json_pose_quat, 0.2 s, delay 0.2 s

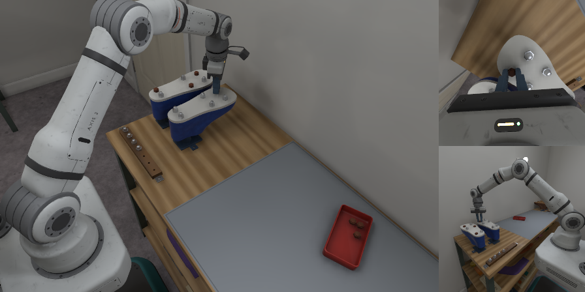R 659 245 154, 0 0 -100, -68 -73 0, 16. Base. Camera 148 -484 810, 40 55 -73, 82 -57 2
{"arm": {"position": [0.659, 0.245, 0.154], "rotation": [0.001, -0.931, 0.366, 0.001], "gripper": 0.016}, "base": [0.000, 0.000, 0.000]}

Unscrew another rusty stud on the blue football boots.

{"arm": {"position": [0.660, 0.244, 0.155], "rotation": [0.001, -0.899, 0.439, -0.001], "gripper": 0.031}}
